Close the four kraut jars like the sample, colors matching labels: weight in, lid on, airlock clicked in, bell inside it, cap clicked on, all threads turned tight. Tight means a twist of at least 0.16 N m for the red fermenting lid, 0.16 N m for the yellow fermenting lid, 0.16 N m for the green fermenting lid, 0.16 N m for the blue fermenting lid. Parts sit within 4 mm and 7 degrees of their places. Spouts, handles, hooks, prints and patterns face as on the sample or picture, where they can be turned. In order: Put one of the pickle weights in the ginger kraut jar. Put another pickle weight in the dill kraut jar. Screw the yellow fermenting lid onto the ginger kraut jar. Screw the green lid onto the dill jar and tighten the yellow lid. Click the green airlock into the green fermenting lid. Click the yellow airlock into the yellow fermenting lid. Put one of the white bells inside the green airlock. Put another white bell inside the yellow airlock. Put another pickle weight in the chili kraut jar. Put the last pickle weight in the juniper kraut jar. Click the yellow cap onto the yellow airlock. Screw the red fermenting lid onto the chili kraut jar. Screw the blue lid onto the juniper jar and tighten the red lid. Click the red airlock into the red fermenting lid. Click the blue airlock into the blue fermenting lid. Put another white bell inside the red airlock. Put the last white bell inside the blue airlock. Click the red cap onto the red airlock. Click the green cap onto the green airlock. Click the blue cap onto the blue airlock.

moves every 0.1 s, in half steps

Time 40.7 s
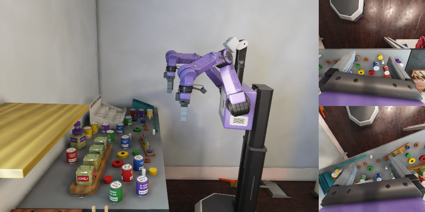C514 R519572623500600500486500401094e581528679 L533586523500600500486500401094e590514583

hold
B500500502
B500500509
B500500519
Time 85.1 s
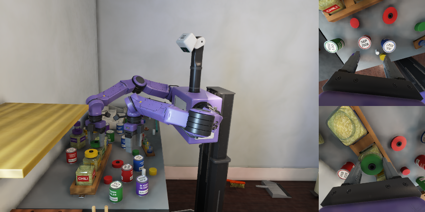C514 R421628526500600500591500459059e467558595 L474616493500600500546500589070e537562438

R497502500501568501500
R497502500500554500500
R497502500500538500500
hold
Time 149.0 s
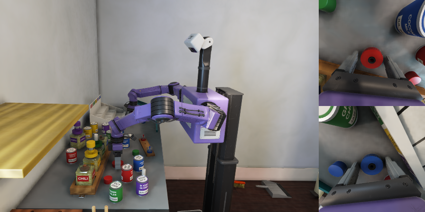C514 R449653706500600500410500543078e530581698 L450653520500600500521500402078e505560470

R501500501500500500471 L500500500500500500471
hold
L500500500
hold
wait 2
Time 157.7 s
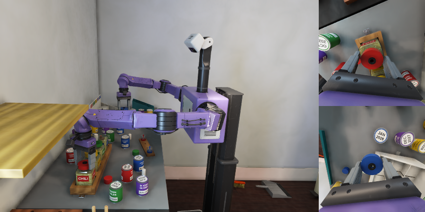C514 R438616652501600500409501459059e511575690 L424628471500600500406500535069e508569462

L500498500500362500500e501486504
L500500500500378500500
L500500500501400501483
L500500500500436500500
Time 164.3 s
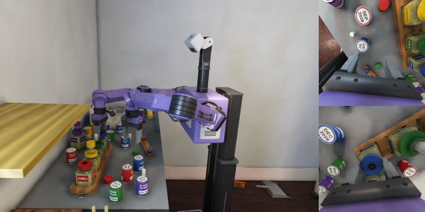C514 R420627554500600500473500404059e475575616 L469617516500600500413500548070e523552453

R500510500500558500500
R500504500500592500500
R500504500500618500500
R500504500500634500500
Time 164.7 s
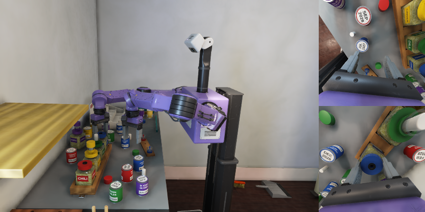C514 R420627554500600500427500431059e475577616 L469617516500600500413500548070e523552453

R500504500500640500500
R500504500500642500500e501522499 Le499500501
R499504501500642500500
R499504501500642500500
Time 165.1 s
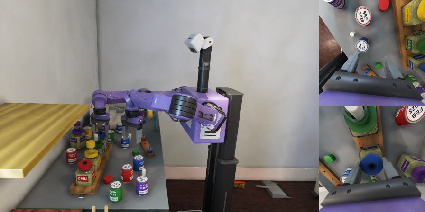C514 R420627554500600500400500507059e475580616 L469617516500600500413500548070e523552453

R499504501501642499500
R500504500501642499500
R500504500501642499500
R500504500500642500500e502524496
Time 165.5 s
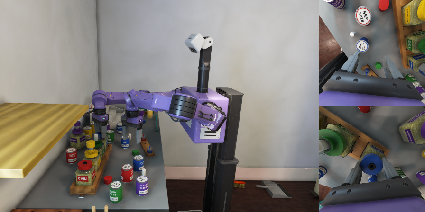C514 R420627554500600500438500578059e475583616 L469617516500600500413500548070e523552453

R499504501500642500500
R499504501500642500500
R500504500501644499500
R500504500501644499500
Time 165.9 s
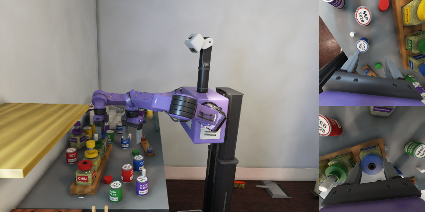C514 R420627554500600500516500599059e476586615 L469617516500600500413500548070e523552453

R500504500500642500500
R499504501500642500500e505524490
R499504501500642500500
R499504501500642500500
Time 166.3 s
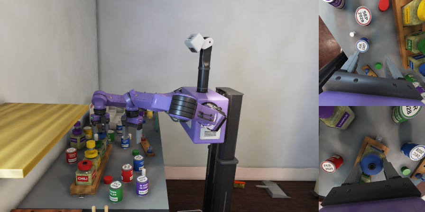C514 R420628554500600500584500555059e476590613 L469617516500600500413500548070e523552453

R500504503500642500500
R500504503499642499500
R501504501499642499500
R501504501500642500500e502508496
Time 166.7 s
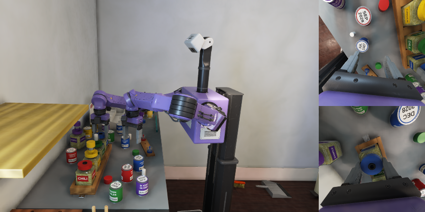C514 R420628554500600500597500475059e477593612 L469617516500600500413500548070e523552453

R500504500501642499500
R501504501501642499500
R501504501500640500500
R501504501499624499500
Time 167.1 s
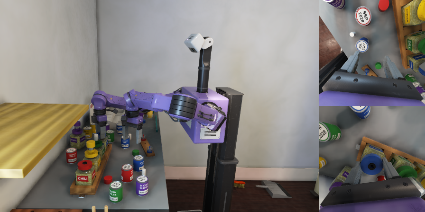C514 R420628554500600500548500412059e478594611 L469617516500600500413500548070e523552453

R501504501499602499510
R501504501500566500500
hold
hold
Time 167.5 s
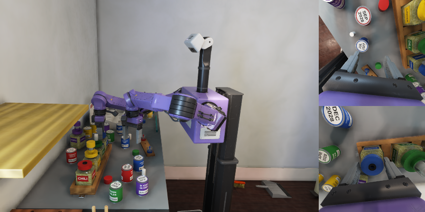C514 R420628554500600500513500401069e479596610 L469617517500600500413500549070e523552453

L500500500
R500500500
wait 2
R500498500499472499500
R500496500499442499500
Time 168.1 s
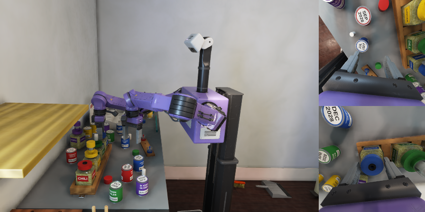C514 R420628554500600500516500401069e479596610 L469617517500600500413500548070e523552453

R500496500500406500500
R500498500500382500500
R500498500500366500500
R500498500500360500500
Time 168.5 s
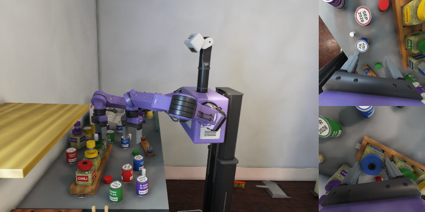C514 R420628554500600500571500429069e477593611 L469617517500600500413500548070e523552453

R500500500500360500500
R500500500500360500500
R500500500500360500500
R500498500500358500500
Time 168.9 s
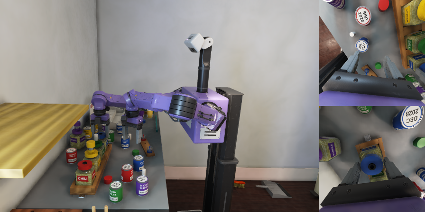C514 R420628554500600501600500505069e476589613 L469617517500600500413500548070e523552453

R501500501499358499500e498488510
R501498501499362499500
R500500500499378499500
R500500500499400501484
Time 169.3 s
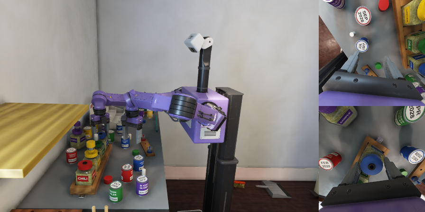C514 R420628554501600500566499575069e476587614 L469617517500600500413500548070e523552453

R500500500499436501500
hold
hold
R499500501500504500500
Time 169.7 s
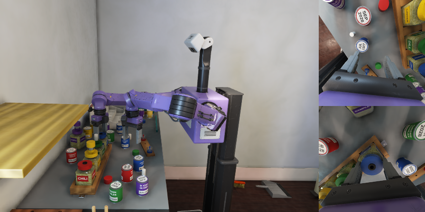C514 R420628554500600500542500591059e476586615 L469617516500600500413500548070e523552453

R499500501500530500493
R500502500500562500504
R500502500500596500500
R500502500500622500500
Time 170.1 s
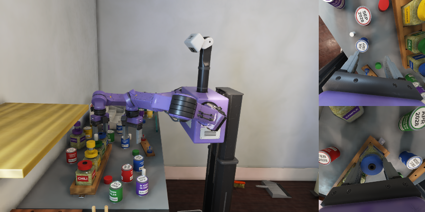C514 R420628554500600500567500574059e476586614 L469617517500600500413500548070e523552453

R500502500500636500500
R500502500500640500500e506526492
R500502500500642500500
R500502500500642500500
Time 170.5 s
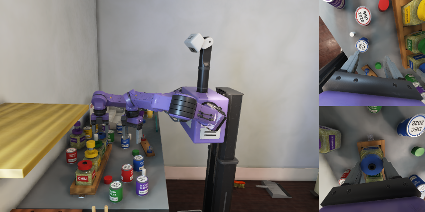C514 R420628554500600500600500503059e477590613 L469617516500600500413500548070e523552453

R500502500500642500500
R500502500500640500500
R500502500500630500500
R500502500500614500500
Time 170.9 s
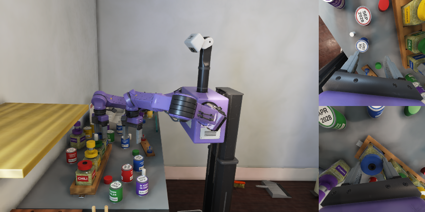C514 R420628554500600500570500429059e477593612 L469617516500600500413500548070e523552453

R500502500500596500500
R499502501501582499500
R497502503500566500500
R497502503500554500500
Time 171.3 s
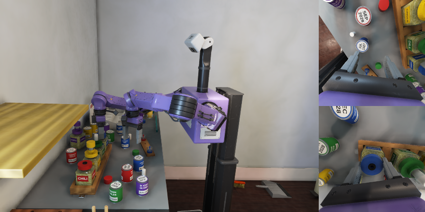C514 R420628554500600500528500404059e478595610 L469617516500600500413500548070e523552453

R497502503500536500500
hold
hold
hold
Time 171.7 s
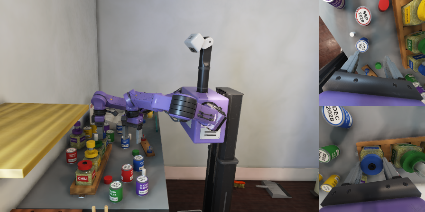C514 R420628554500600500515500401058e478595610 L469617516500600500413500548070e523552453

hold
R499500501500506500510
R500500500500504500512
R501498499500504500500
R501496499 L500500503500500500479
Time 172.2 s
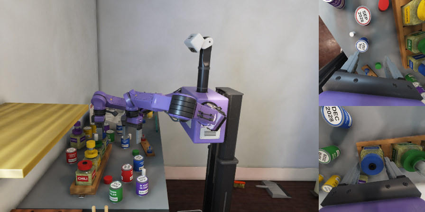C514 R420629554500600500513500401070e478595610 L469617517500600500413500549070e523552453

R500486500 L502502514500496500500
R500472503 L503506530500492500500
R500454508500496500500 L506512557500482500500e469492531
R502442520500492500500 L508518580500474500500e459488547
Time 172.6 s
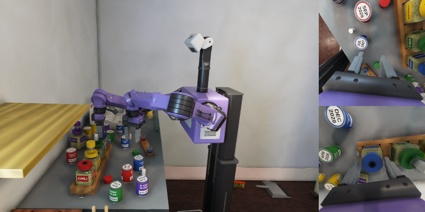C514 R420625554500600500513500401070e478593610 L470618521500600500410500544049e521551455

R504446551500484500500 L510522599500464500500e450482563
R510460584500478500500 L512524609500456500500e448476579
R511478612499470499500 L511524615500450500500e449474589
R512492628499464499500 L511524618500448500500e453474596
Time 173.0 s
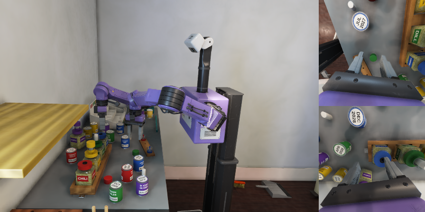C514 R421617565499600500524500403070e476591622 L471622538500600499402500522049e512548468

R515500634501458499500 L511524618501446499500e457476600
R516500635501456499500e516496632 L513526617503444500500e464480605
R516502632501454499500e525486630 L514526615501442501500e469484608
R516500632501454499500e532476626 L513526617501442501500
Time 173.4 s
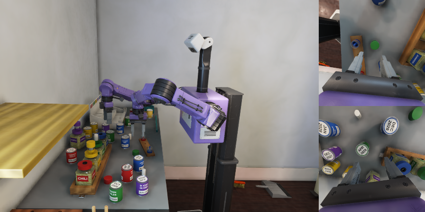C514 R423617588499600500547500412070e478591645 L474626558500600499401500489049e505544486

R516500632500454497500e540478616 L513524617501444501500
R516500632500456497500 L511524618501444501500
R515500634500458497500 L513526617503446500500
R515500631500458500500 L511526615503450500500
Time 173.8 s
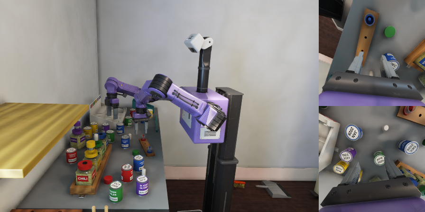C514 R426617610500600500569500427070e485588664 L476631578500600499410500457049e503543506

R514500626500462500500 L510524608500456500500
R513500617500468500500 L509520598500464500500e504522595
R511498594501478499500 L508516577501474501500
R507498567501484499500 L506512554503482500500
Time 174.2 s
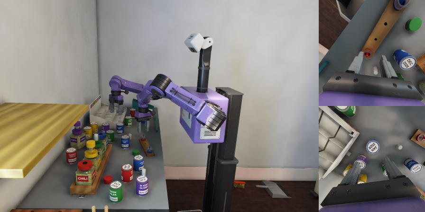C514 R428617631500600499582500443070e494586676 L478635595500600499422500438049e503546523

R504500537 L503506530
hold
hold
hold
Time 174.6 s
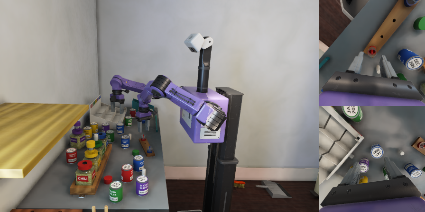C514 R429617636501600500584500446070e496586679 L478635599500600500424500435049e504547526

L499516499
L499534499e487526498
L499554499e480542496
L499566499e476554495
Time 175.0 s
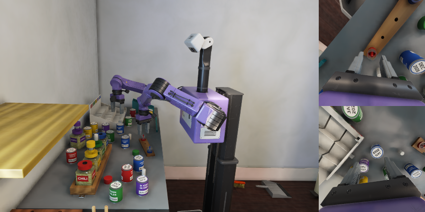C514 R429617636501600500584500446070e496586679 L478641599500600500424500435049e502551526

L499560499e479550498
L501548499e483542497
L501528499e490526498
Le496512498
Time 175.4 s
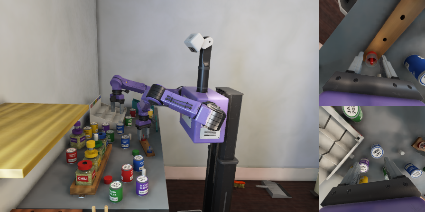C514 R429617636501600500584500446070e496585679 L478649599500600500424500435049e499558526

hold
L500500500500500500472
hold
hold
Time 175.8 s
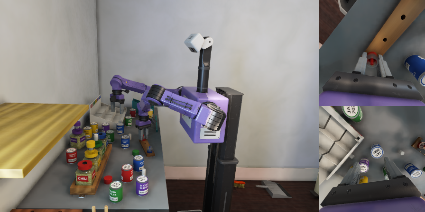C514 R429617636501600500584500446070e496586679 L478649599500600500424500435031e499559526

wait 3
L500484500
L500466497
L496438490500498500500
R501498499500500500479 L492416477500494500500e508454468
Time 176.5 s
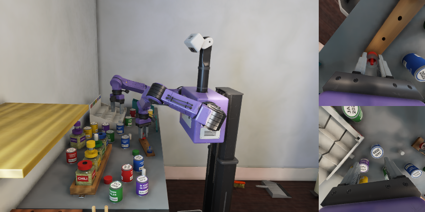C514 R429617636501600500584500446070e496586679 L478645598500600500424500435031e500556525

R506500492500498500500 L478400447500492500500e509444439
R512502483 L465400415500488500500e509444415
R522506471500494500500 L453410385500488500500e510450396
R531508460500490500500 L447426366500486500500e514460389
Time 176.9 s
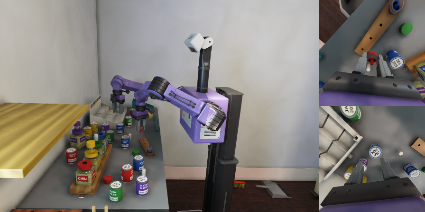C514 R430617634501600500585500447049e496586679 L472628587499600501428500430031e501546512

R542512445500486500500 L443442356499484499500e518472387
R550514437500484500500 L440452353499484499500e521480390
R558516427500480500500 L438458351499484499500e524488396
R561518422500476500500 L439460349499482499500e526494402
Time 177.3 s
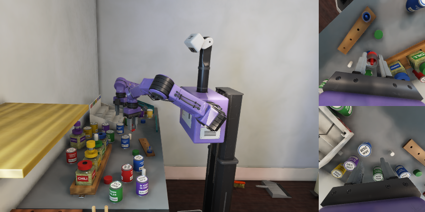C514 R438619623500600500589500455049e497588678 L462619563500600501435500424031e504542493

R565518418500474500500 L439460349497482500500e530498409
R565518418499474499500 L438460348497482500500
R565518418499472499500 L438460348499482501500
R564518419499472499500 L439460349500482500500
